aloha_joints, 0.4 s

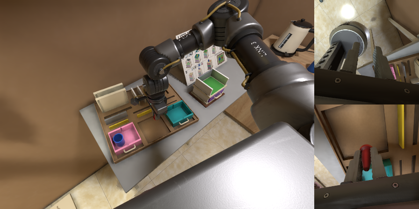R joints 96 25 -114 116 -68 -4 86, 444 -178 91, -1 0 -100, 100 6 -1, 16. L joints 151 52 -134 125 -77 32 -147, 399 385 347, 0 0 -100, 87 -50 0, 26. Torso joints 824. Base. Camera 118 -31 642, 55 -26 -79, -42 -91 0
[2.632, 0.904, -2.339, 2.183, -1.349, 0.559, -2.566, 0.23, 1.679, 0.431, -1.991, 2.029, -1.193, -0.068, 1.502, 0.14, 0.824, 0.000, 0.000, 0.000]

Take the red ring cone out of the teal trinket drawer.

[2.633, 0.905, -2.339, 2.184, -1.349, 0.560, -2.566, 0.23, 1.578, 0.368, -2.008, 1.943, -1.159, -0.143, 1.482, 0.08, 0.824, 0.000, 0.000, 0.000]
